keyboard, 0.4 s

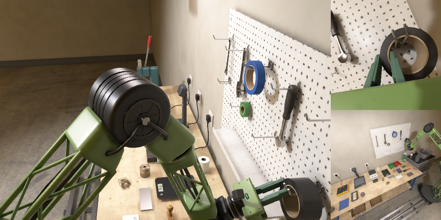R 322 554 632, 89 -47 2, 12 18 -98, 21. Base. Camera 1137, -1 46 89, 100 2 0

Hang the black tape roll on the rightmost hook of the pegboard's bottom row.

> a3 f1 z18
